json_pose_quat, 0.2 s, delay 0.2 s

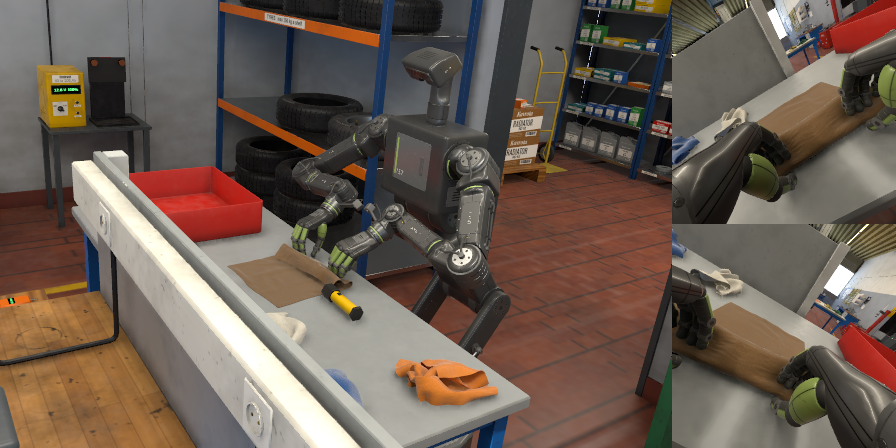R 390 -76 874, 24 18 -95, 97 1 25, 20, tips 15 29 124, 21 65 125, 4 64 125, -12 65 122, -28 67 109. L 373 71 875, 23 -18 -96, -97 -1 -24, 20, tips 15 -29 125, 21 -65 126, 4 -64 125, -13 -65 121, -28 -67 109. Base. Camera 1341 1493 1670, -52 -78 -36, -85 53 8
{"right": {"position": [0.390, -0.076, 0.874], "rotation": [0.024, 0.688, 0.710, 0.150], "gripper": 0.020, "thumb": [0.015, 0.029, 0.124], "index": [0.021, 0.065, 0.125], "middle": [0.004, 0.064, 0.125], "ring": [-0.012, 0.065, 0.122], "little": [-0.028, 0.067, 0.109]}, "left": {"position": [0.373, 0.071, 0.875], "rotation": [0.022, -0.694, 0.705, -0.147], "gripper": 0.020, "thumb": [0.015, -0.029, 0.125], "index": [0.021, -0.065, 0.126], "middle": [0.004, -0.064, 0.125], "ring": [-0.013, -0.065, 0.121], "little": [-0.028, -0.067, 0.109]}, "base": [0.000, 0.000, 0.000]}

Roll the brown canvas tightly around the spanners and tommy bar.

{"right": {"position": [0.386, -0.079, 0.899], "rotation": [-0.011, 0.670, 0.733, 0.114], "gripper": 0.027, "thumb": [0.015, 0.026, 0.124], "index": [0.021, 0.068, 0.125], "middle": [0.003, 0.067, 0.126], "ring": [-0.012, 0.068, 0.122], "little": [-0.027, 0.070, 0.109]}, "left": {"position": [0.369, 0.068, 0.900], "rotation": [-0.010, -0.722, 0.682, -0.114], "gripper": 0.026, "thumb": [0.015, -0.026, 0.125], "index": [0.021, -0.068, 0.126], "middle": [0.004, -0.068, 0.126], "ring": [-0.013, -0.068, 0.121], "little": [-0.028, -0.070, 0.109]}}
